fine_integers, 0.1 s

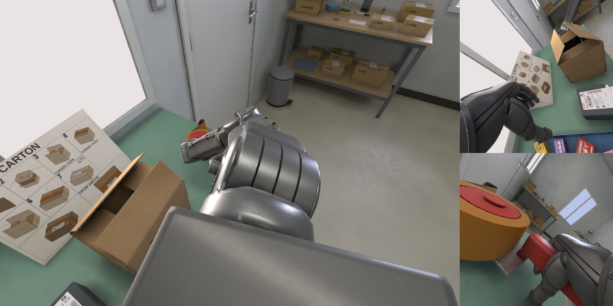R 279 -652 848, -12 -22 -97, -44 -87 25, 17, tips -1 -6 102, 16 26 79, 4 23 71, -7 19 67, -16 22 66. L 587 72 1137, 0 0 -100, -29 96 0, 50, tips 13 -8 105, 18 -71 105, 4 -71 105, -10 -71 103, -23 -73 92. Base. Head -75 49. Camera 75 -77 1576, 17 -63 -76, -97 -26 0
27937,-65185,84800,28183,-6704,-971,1727,-57,-567,10246,1604,2560,7873,443,2280,7114,-695,1862,6696,-1596,2205,6588,58650,7210,113680,-4544,31078,12,5044,1278,-777,10501,1798,-7074,10548,363,-7088,10500,-1015,-7130,10260,-2304,-7285,9167,0,0,0,-13056,8633

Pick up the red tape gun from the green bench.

27917,-65236,89225,28185,-6734,-882,1414,-297,-251,10293,1603,2454,7664,447,2287,6696,-765,1708,5729,-1276,2285,6176,58621,7226,113699,-4540,31067,6,5052,1283,-779,10504,1847,-7009,10553,380,-7053,10527,-1012,-7083,10247,-2287,-7262,9162,-10,-7,1,-13033,8626
